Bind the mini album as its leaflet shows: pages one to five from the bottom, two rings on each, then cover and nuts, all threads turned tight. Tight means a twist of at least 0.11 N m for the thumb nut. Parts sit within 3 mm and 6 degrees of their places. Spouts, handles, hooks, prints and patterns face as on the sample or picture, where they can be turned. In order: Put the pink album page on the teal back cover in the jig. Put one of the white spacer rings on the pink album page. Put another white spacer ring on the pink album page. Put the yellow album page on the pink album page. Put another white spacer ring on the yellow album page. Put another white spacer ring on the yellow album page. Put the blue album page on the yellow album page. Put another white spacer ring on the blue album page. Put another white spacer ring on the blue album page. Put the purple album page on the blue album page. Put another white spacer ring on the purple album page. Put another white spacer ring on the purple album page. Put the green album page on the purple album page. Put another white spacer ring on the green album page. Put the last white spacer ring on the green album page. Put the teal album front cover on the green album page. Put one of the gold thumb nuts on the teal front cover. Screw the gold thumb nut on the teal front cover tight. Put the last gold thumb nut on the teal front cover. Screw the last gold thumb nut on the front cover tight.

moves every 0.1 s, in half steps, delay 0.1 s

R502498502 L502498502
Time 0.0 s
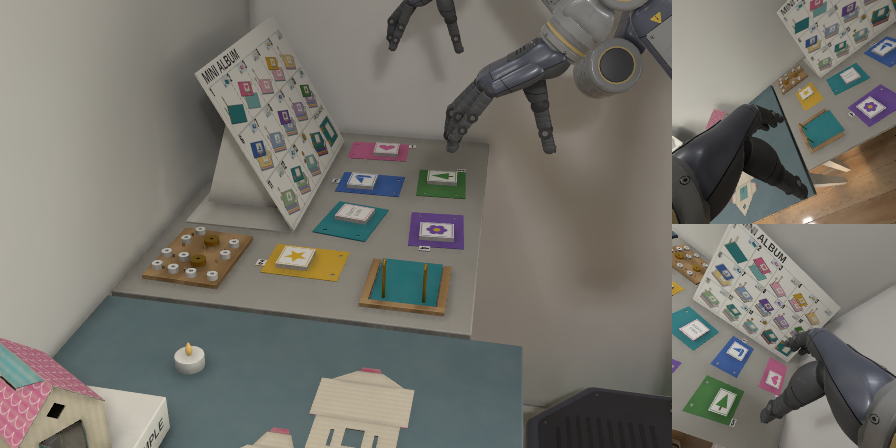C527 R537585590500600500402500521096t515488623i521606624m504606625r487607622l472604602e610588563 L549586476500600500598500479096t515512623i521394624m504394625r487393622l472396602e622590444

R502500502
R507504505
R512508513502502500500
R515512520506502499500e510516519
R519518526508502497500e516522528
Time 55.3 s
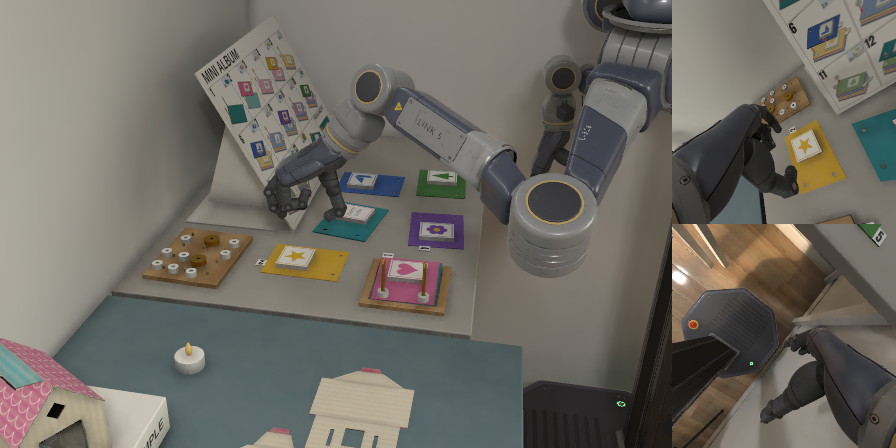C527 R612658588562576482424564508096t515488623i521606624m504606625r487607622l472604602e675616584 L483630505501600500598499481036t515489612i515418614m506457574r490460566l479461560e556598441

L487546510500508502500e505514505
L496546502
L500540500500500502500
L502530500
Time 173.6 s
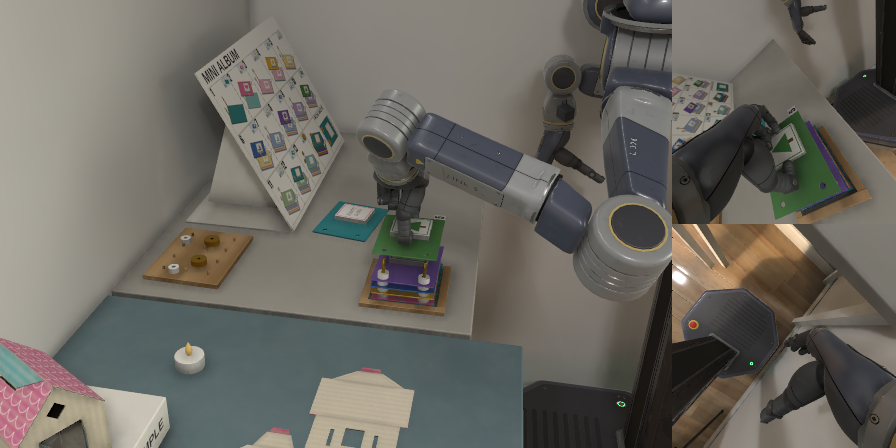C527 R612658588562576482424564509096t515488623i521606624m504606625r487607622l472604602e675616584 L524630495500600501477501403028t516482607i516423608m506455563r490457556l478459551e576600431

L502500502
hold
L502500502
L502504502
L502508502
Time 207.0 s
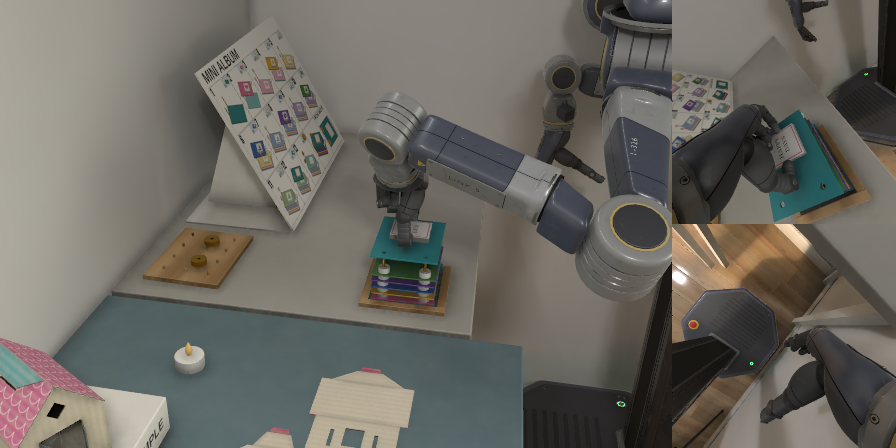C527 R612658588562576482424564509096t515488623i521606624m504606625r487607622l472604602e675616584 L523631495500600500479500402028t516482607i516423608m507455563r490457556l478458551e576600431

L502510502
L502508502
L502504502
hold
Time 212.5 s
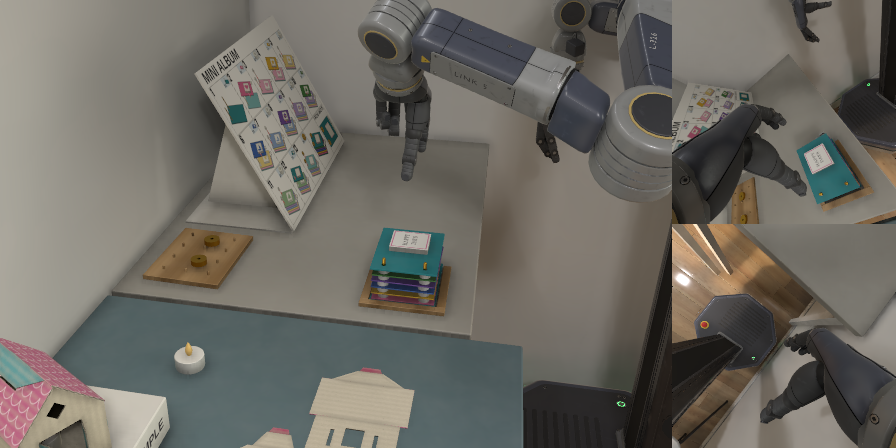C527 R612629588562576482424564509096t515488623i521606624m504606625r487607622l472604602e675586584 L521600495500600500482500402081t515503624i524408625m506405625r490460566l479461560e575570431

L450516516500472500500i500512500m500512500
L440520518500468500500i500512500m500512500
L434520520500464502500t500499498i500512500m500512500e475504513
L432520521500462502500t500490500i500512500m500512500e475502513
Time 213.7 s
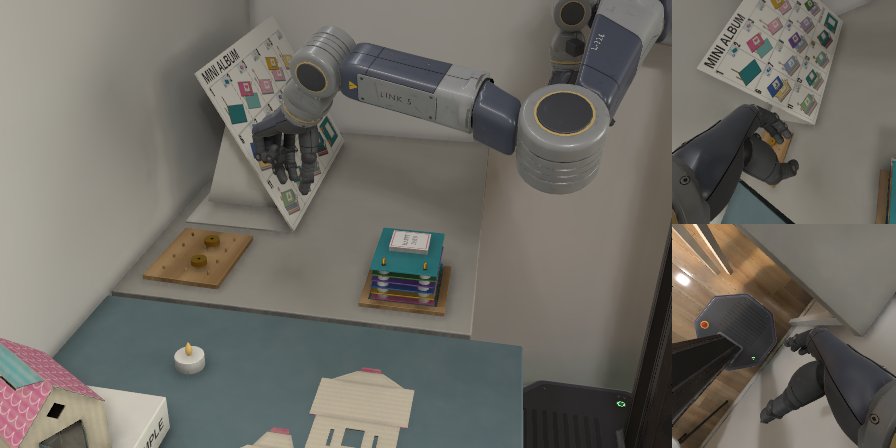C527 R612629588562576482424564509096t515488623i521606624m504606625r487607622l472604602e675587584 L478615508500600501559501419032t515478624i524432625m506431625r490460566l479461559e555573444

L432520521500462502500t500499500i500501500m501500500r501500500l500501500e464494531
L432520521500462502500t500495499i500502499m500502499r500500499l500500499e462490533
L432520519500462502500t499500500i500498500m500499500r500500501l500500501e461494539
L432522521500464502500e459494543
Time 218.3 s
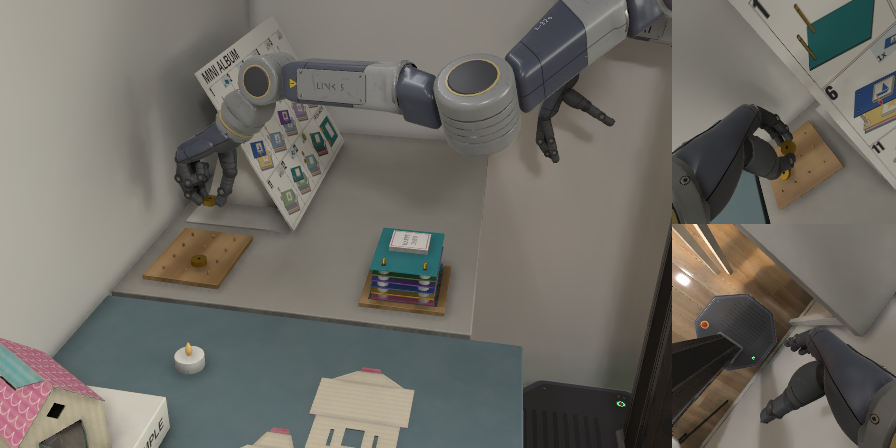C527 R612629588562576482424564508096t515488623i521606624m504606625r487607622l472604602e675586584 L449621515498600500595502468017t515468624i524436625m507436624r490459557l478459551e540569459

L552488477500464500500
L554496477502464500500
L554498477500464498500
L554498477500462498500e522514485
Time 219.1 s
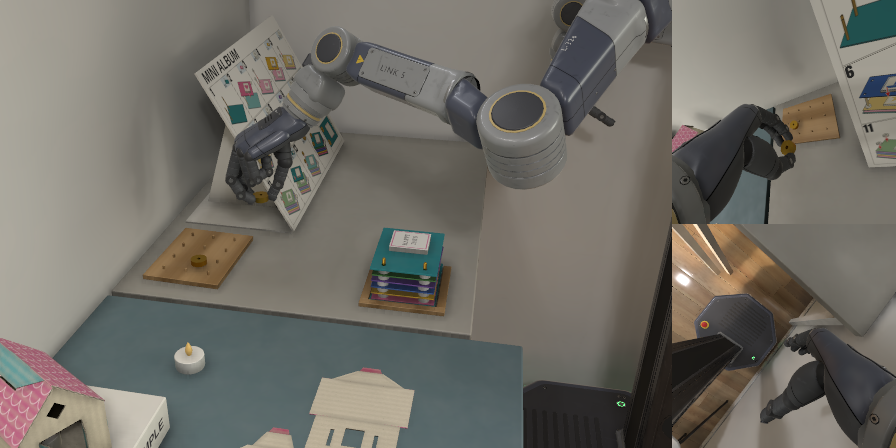C527 R612629588562576482424564508096t515488623i521606624m504606625r487607622l472604602e675586584 L472619505497600500597503523017t515468624i524436625m507436624r490457556l478458551e552577451

L554498477500462498500
L554500477500464498500
L554500477498464498500e514514500
L554500477498464498500e510512503
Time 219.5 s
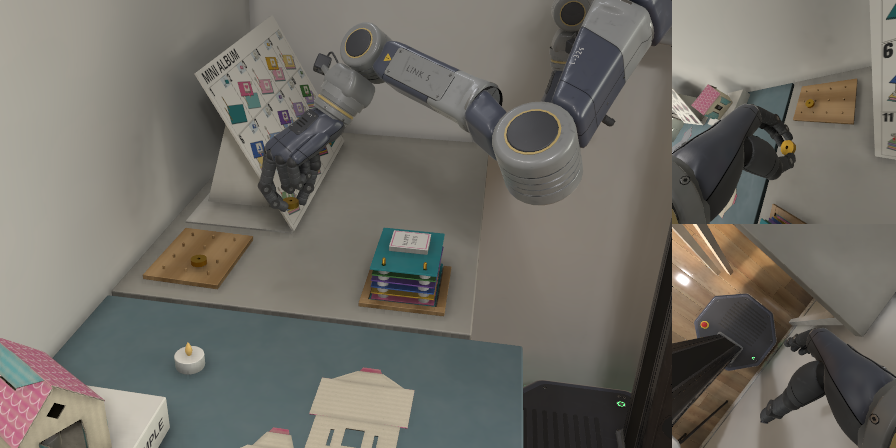C527 R612629588562576482424564508096t515488623i521606624m504606625r487607622l472604602e675586584 L483618499498600500587502550017t515468624i524436625m507436624r490457556l478458551e556582451

L552498479500464498500e513516504
L552498477500462498500e515520506
L554498477500462500500e517520508
L554500477500464500500e519520506
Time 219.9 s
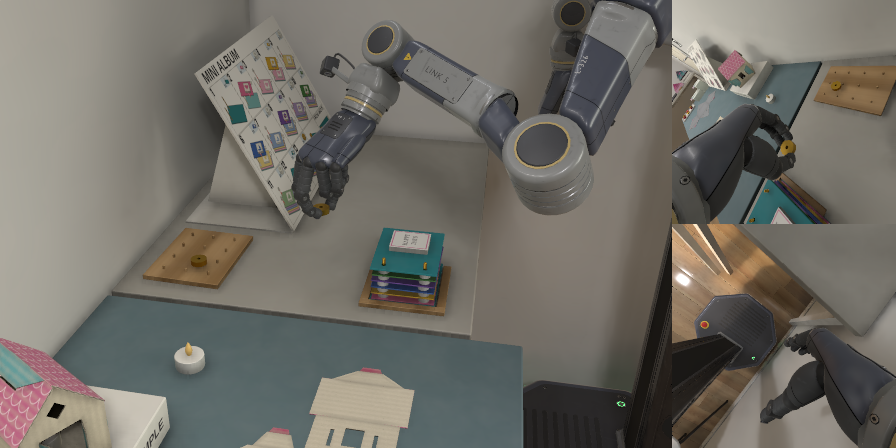C527 R612629588562576482424564508096t515488623i521606624m504606625r487607622l472604602e675586584 L494618494498600499569502572017t515468624i524436625m507436624r490457556l478458551e560586452

L548498480498468498500
L542498485500472498500e497490490
L540498485500472500500e466426454
L548498478500466500500e448384440
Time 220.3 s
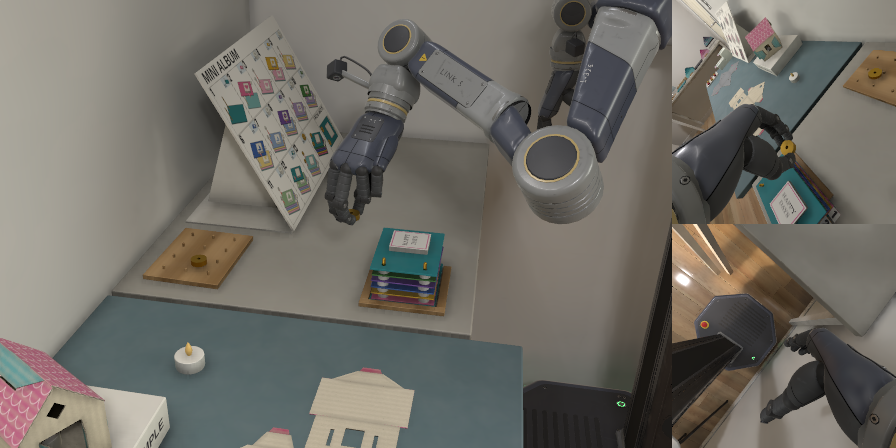C527 R612629588562576482424564508096t515488623i521606624m504606625r487607622l472604602e675586584 L504618490498600499550502587017t515468624i524436625m507436624r490457556l478458551e559581448

L553498473500462498500e454388453
L555498473500462498500e468412472
L553498475500462498500e479430480
L554498477500462498500e488446485
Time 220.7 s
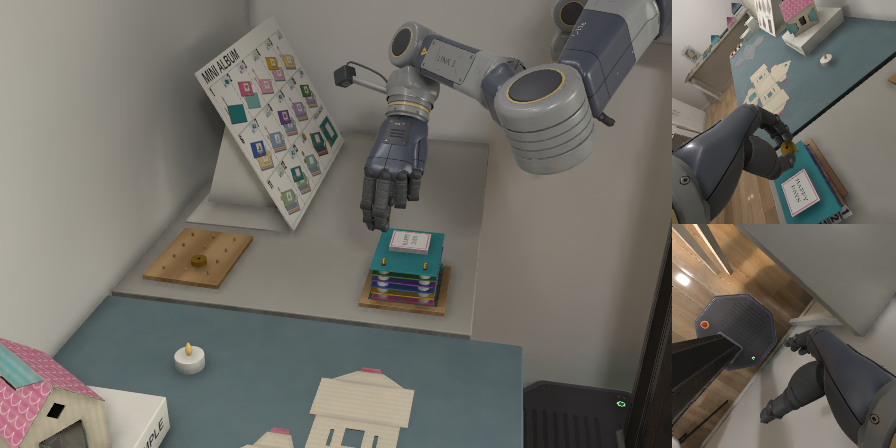C527 R612629588563576482424564509096t515488623i521606624m504606625r487607622l472604602e675586584 L515618484498600498524503597017t515468624i524436625m507436624r490457556l478458551e552561441

L552498479502464498500e497460488
L546498480502468498500e502470488
L536504485500476498500e503482492
L521514493500486500500e500490498
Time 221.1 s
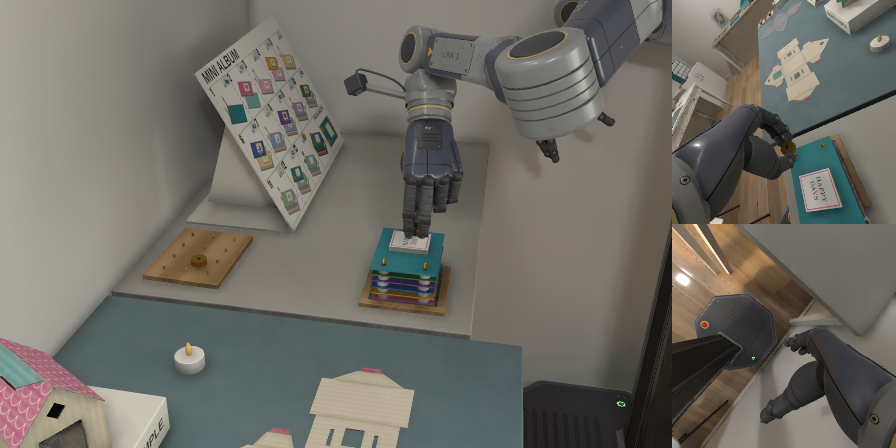C527 R612629588562576482424564508096t515488623i521606624m504606625r487607622l472604602e675587584 L526618479500600498499502600017t515468624i524436625m507436624r490457556l478458551e552555438

L510518497500494500500e498494500
hold
L502500502
hold
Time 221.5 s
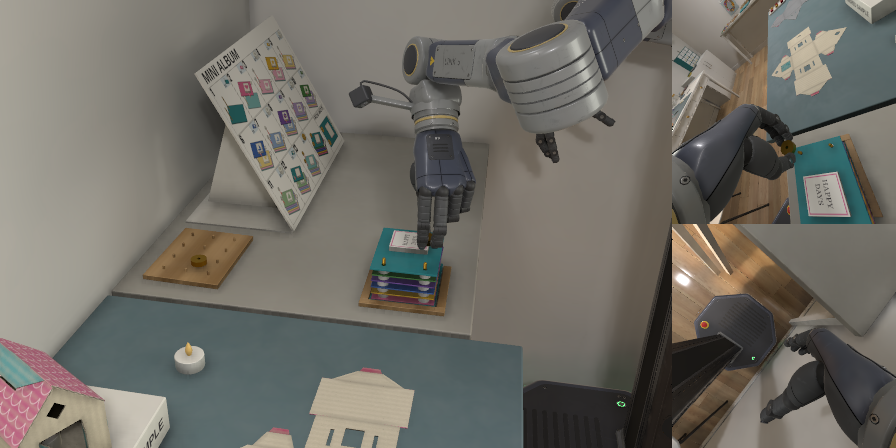C527 R612629588562576482424564508096t515488623i521606624m504606625r487607622l472604602e675586584 L528621478500600498494502600017t515468624i524436625m507436624r490457556l478458551e551554438

hold
L502510502
L500520502
L500524500t502486496
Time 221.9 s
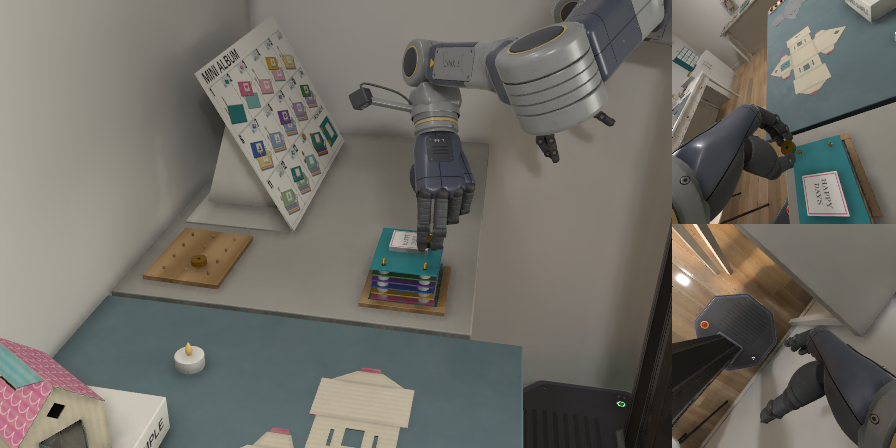C527 R612629588562576482424564509096t515488623i521606624m504606625r487607622l472604602e675586584 L527623479500600498494502600017t515468624i524436625m507436624r490457556l478458551e551555438

L502524500
L502520502
L502514502
L502510500
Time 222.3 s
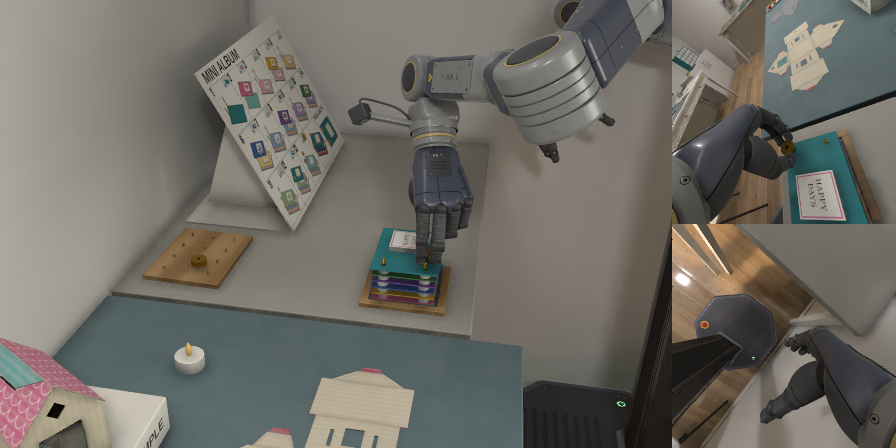C527 R612629588562576482424564509096t515488623i521606624m504606625r487607622l472604602e675586584 L527628479500600498494502600016t515468624i524436625m507436624r490457556l478458551e552558439

L502506500
L502504502
hold
hold
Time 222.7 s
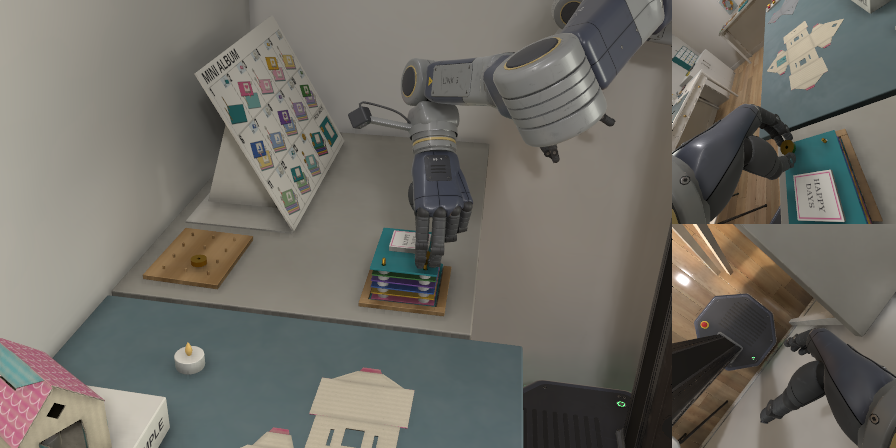C527 R612629588562576482424564508096t515488623i521606624m504606625r487607622l472604602e675586584 L527629479500600498494502600016t516468624i524436625m507437624r490457556l478458551e552558439

L504504500
L504506501
hold
hold
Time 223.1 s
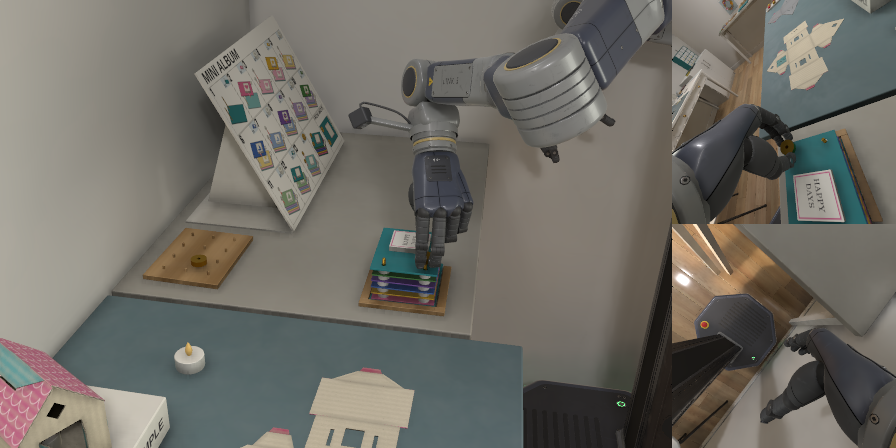C527 R612629588562576482424564508096t515488623i521606624m504606625r487607622l472604602e675586584 L527629479500600497494502600016t516468624i524436625m507437624r490457556l478458551e552558439

L504502500
L504498500
L504494500i498508498m499505499
L502490500e498490498
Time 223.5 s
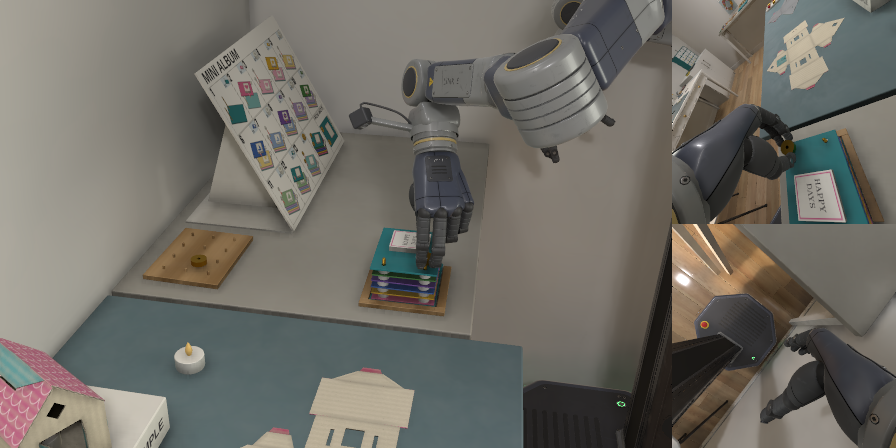C527 R612629588562576482424564509096t515488623i521606624m504606625r487607622l472604602e675586584 L528628478500600498494502600016t516468624i524436625m506437624r490457556l478458551e552558439

hold
L502496502
hold
hold
L502502500
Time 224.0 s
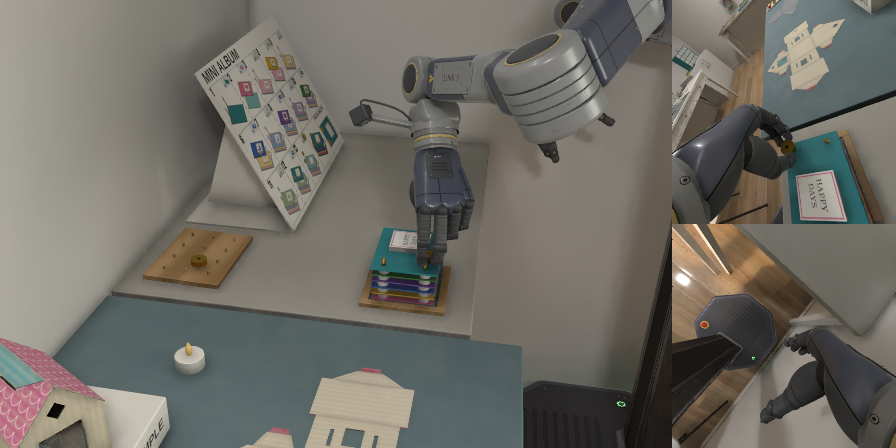C527 R612629588562576482424564508096t515488623i521606624m504606625r487607622l472604602e675586584 L528628478500600498494502600016t516467624i524436625m505437625r490457556l478458551e552557439

L502504502
L502506502
hold
L502502500
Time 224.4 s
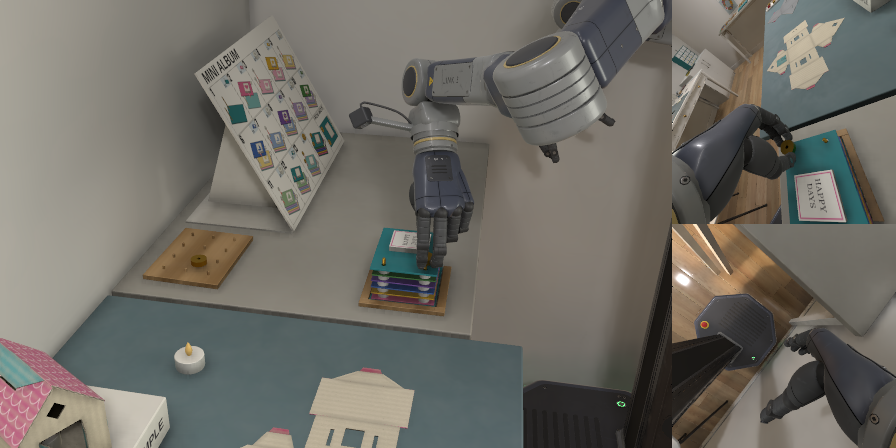C527 R612629588562576482424564509096t515488623i521606624m504606625r487607622l472604602e675586584 L528629478500600498494502600016t516467624i524436625m505437625r490457556l478458551e552558439

Lt500487495m501506498
hold
hold
L502500502
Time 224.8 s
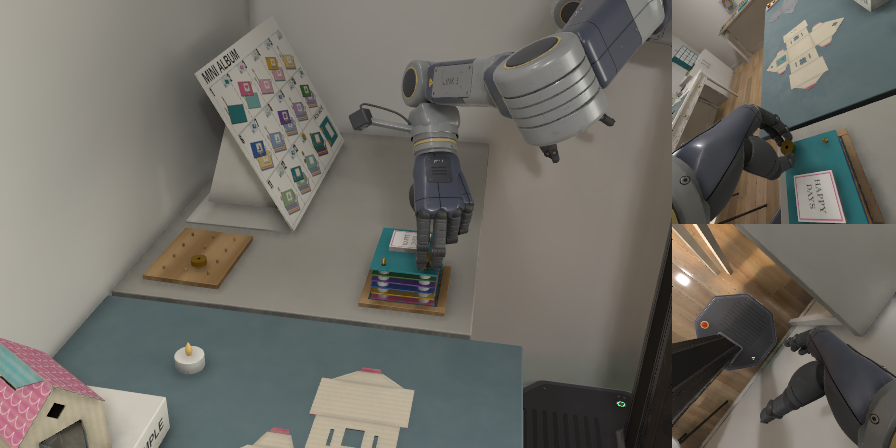C527 R612629588562576482424564509096t515488623i521606624m504606625r487607622l472604602e675586584 L528629478500600498494502600016t515468623i524436625m506437625r490457556l478458551e552558439

L502504502
L502504502
L502504502500504500500
L502504500500524500500
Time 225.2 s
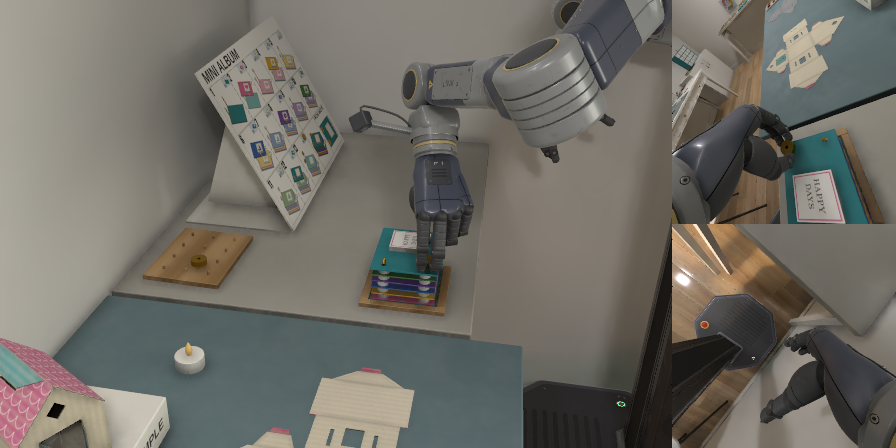C527 R612629588562576482424564509096t515488623i521606624m504606625r487607622l472604602e675586584 L528630478500600498496502600016t515468623i524436625m507437625r490457556l478458551e552558439

L502502500500548500500e501468488
L504502500500574500500e502442480
L504502500502596500500e522438469
L504502500502604500500e541436461
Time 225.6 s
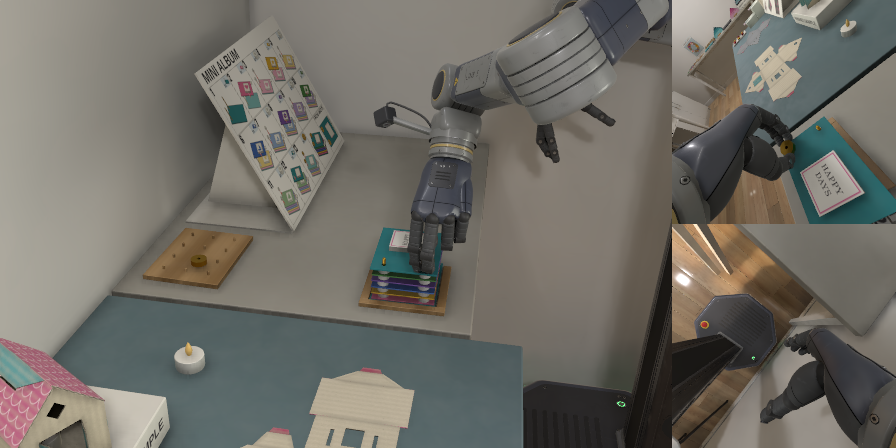C527 R612629588562576482424564508096t515488623i521606624m504606625r487607622l472604602e675586584 L528631478499600498546502589016t515468623i524437625m506437625r490457556l478458551e554548435

L504502498500604500500e570446449
L504502500500604500500e607460438
L502502500500606500500e626462444
L502500498500606500500
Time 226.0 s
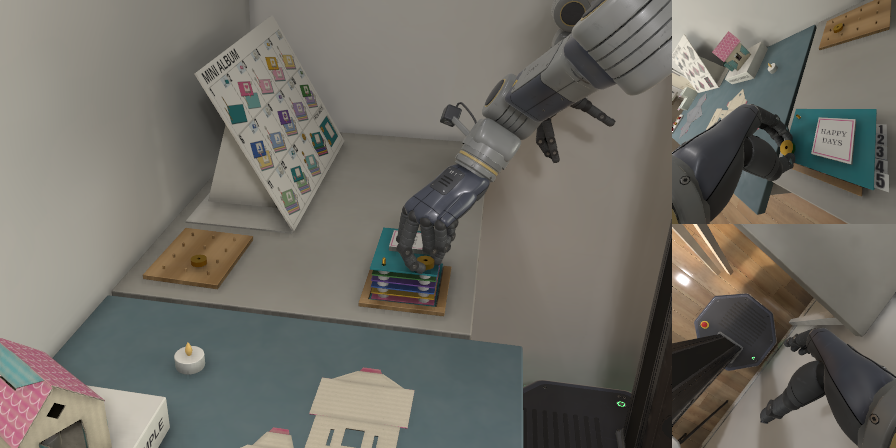C527 R612629588562576482424564508096t515488623i521606624m504606625r487607622l472604602e675587584 L528631478498600499596502530016t514468623i524437625m506437625r490457556l478458551e574537423

L502500498500606502500
L500502500502606500500
L500502500502604500500
L502500498500604500500
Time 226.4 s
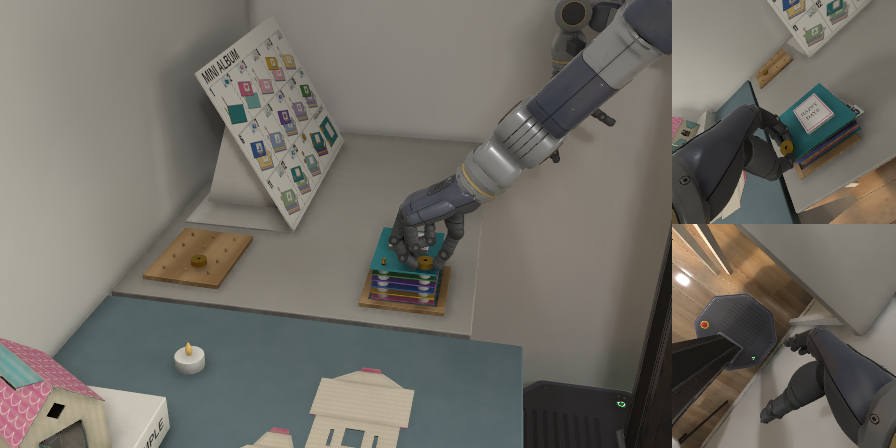C527 R612629588562576482424564509096t515488623i521606624m504606625r487607622l472604602e675586584 L528631478498600501588502453016t514468623i524437625m506437625r490457556l478458551e582522422

L502500498500606500500e496506500
L500502498500606500500t503486497
L498502498500604500500
L498502498500604500500
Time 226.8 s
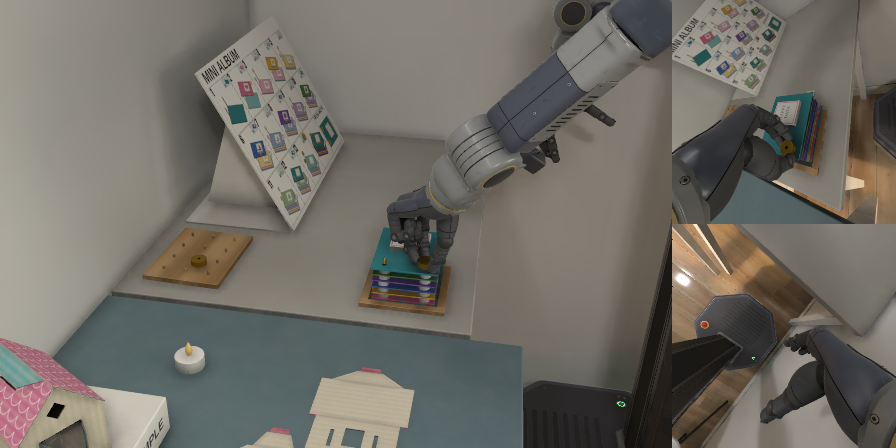C527 R612629588562576482424564509096t515488623i521606624m504606625r487607622l472604602e675586584 L528631477499600502527502404016t516468624i524437625m506437625r490457556l478458551e578525423

L498502500500604500500e432540519
L498502500500604500500e432542523
L498502500498604500500
L498502502498604500500t500487495
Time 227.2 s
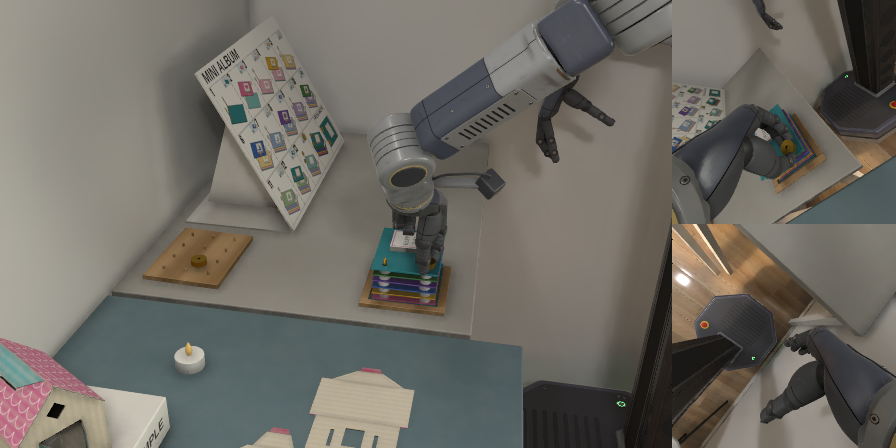C527 R612629588562576482424564509096t515488623i521606624m504606625r487607622l472604602e675586584 L528630477501600502451502413016t516468624i524436625m506437625r490457556l478458551e562531429

L499502504500604500500e420518550
L499502504500604500500e431524549
L499502504498604500500
L499502504498604500500
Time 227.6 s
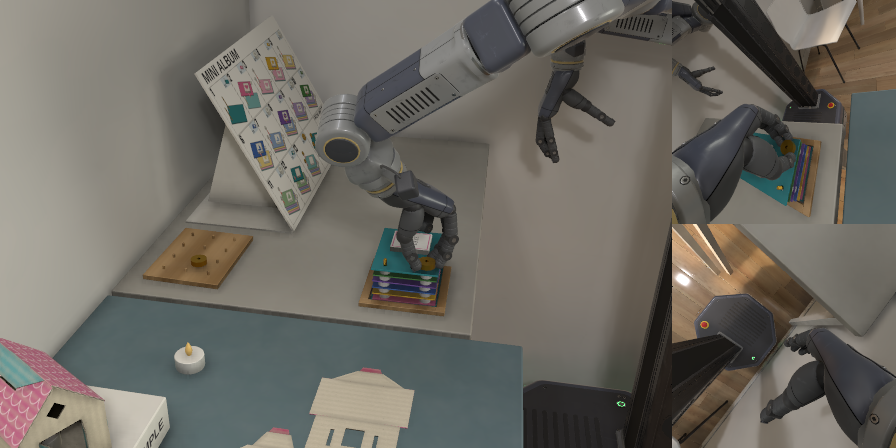C527 R612629588562576483424564508096t515488623i521606624m504606625r487607622l472604602e675586584 L527631477502600501404502474016t515468623i524436625m506437625r490457556l478458551e547534439

L500502504500604502500
L501502506500604500500e465498541
Re498502500 L501502506500602500500e474506531
L501500506500586502500
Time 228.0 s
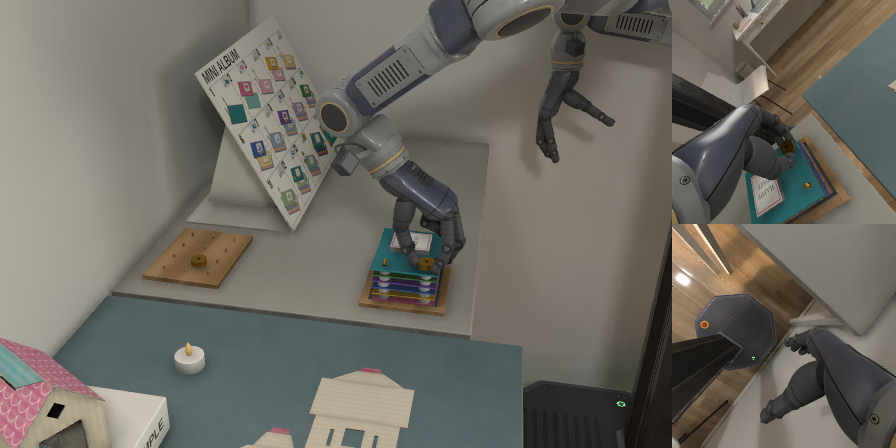C527 R612629588563576482424564508096t515488623i521606624m504606625r487607622l472604602e675587584 L527631478502600499413503549016t515468623i524436625m506437625r490457556l478458551e539533448

L500500504502564502500t501490497i499507498m500505498
L502500504500534500500t500497499i500502499m500502499
L502500504500510500500t500501500i500499500m500499500
Lt500502500i500498500m500498500
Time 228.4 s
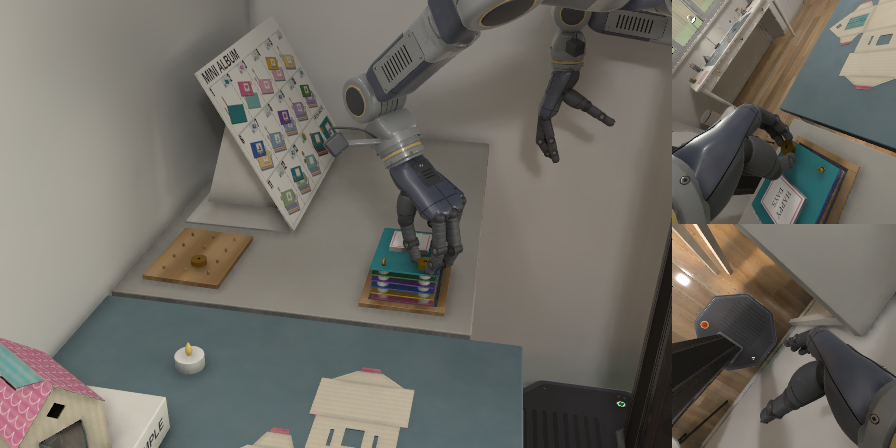C527 R612629588562576482424564508096t515488623i521606624m504606625r487607622l472604602e675586584 L527631478502600498432502573018t516469623i524435625m506436625r490457556l478458551e537531451

Lt500503500i499497500m500497500
Lt500504500i499497500m500496500
Li500497500
Li500498500
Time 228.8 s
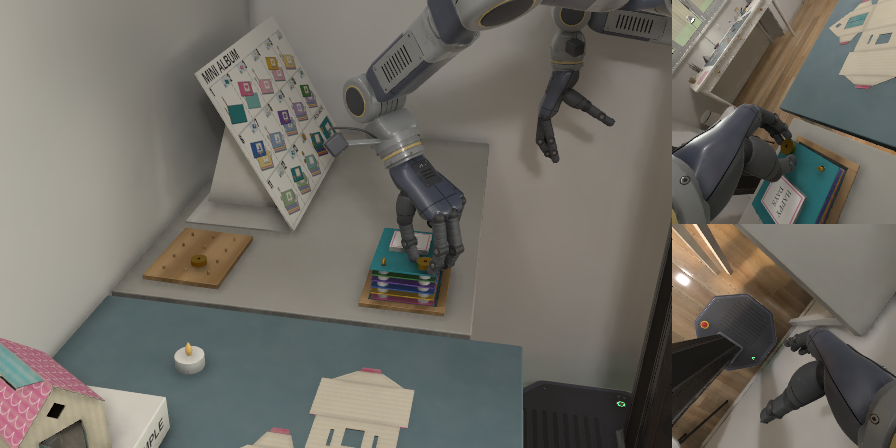C527 R612629588562576482424564509096t515488623i521606624m504606625r487607622l472604602e675586584 L527631478502600499431502573026t515472623i524431625m506432625r490457556l478458551e537531451

L502498500500496500500i500499500r500501501l500501501
L502496500500476500500t500502501m500499500r500502504l500500503
L502496500500452500500l501502505
L502498498500426500500t500502501r500501507l500501503
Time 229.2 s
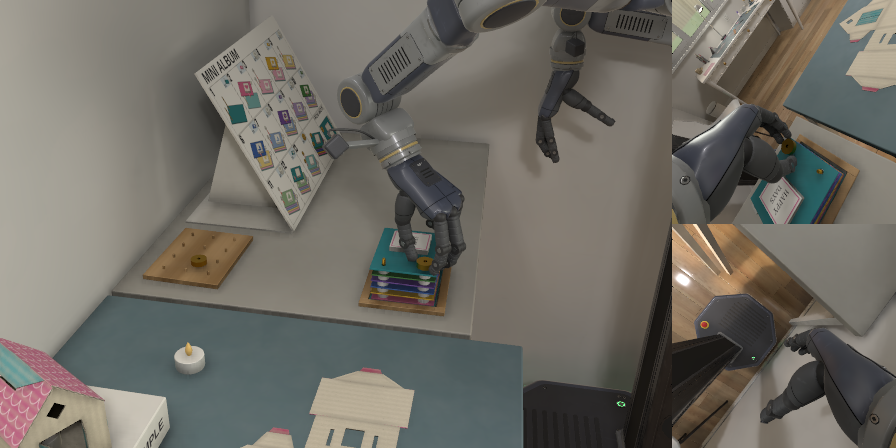C527 R612629588562576482424564508096t515488623i521606624m504606625r487607622l472604602e675586584 L527630478502600499419502559029t515474624i524430625m506431625r490459559l478459554e538532449

L500498500500406500500l501502505
L502498498500398500500t500501500r500500504
L502498498500396500500r500500502l501501503
L502498498500396500500r500500502l500500502
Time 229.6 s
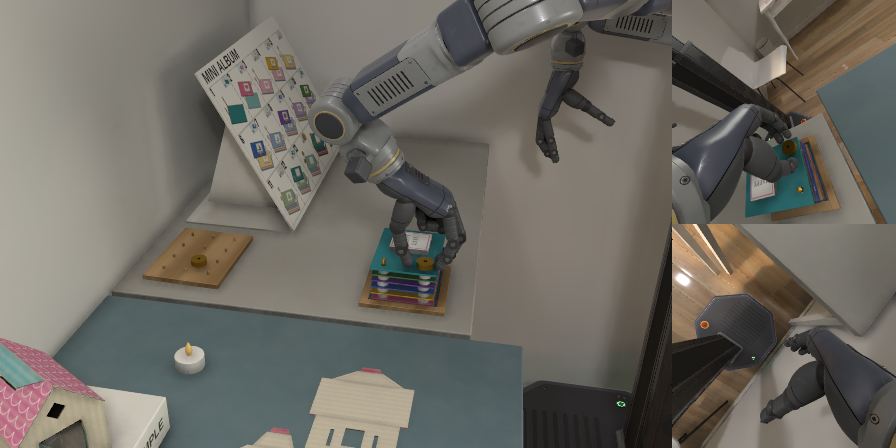C527 R612629588562576482424564509096t515488623i521606624m504606625r487607622l472604602e675586584 L527630478502600500401502487030t515476624i524430625m506431625r490459565l479461559e546536440

L502498500500396502500
L504498501500398502500
L504498501500398500500
L504498500500398500500
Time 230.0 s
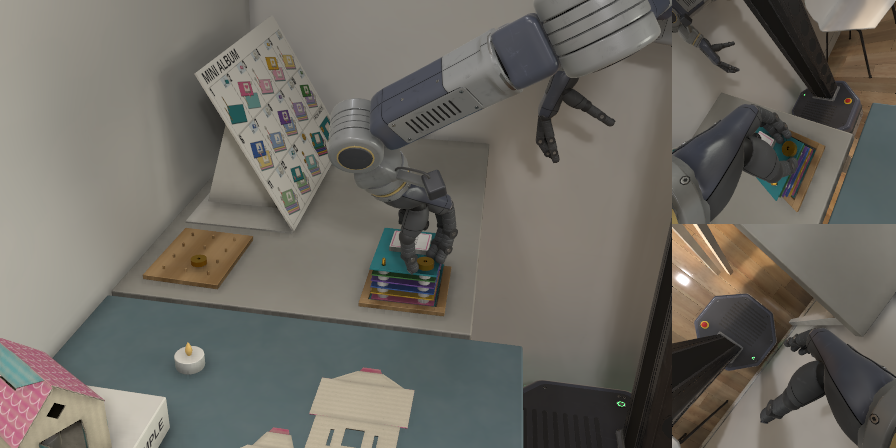C527 R612629588562576482424564509096t515488623i521606624m504606625r487607622l472604602e675586584 L527630478501600501439502420030t515476624i524430625m506430625r490459566l478461560e563537428

L504498500500398500500e598498458
L504498501500396500500
L504498501500396502500
L504498501500398502500
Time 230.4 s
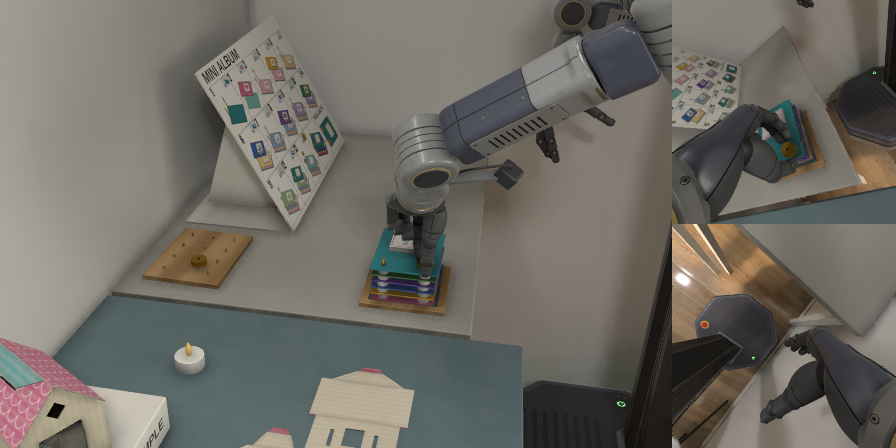C527 R612629588562576482424564509096t515488623i521606624m504606625r487607622l472604602e675587584 L527630477500600502514502401030t515476624i524430625m506430625r490459566l478461560e583535421

L504498503500398500500
L502500504500404500500
L501498506500412502500
L497496504500426502500e442444523
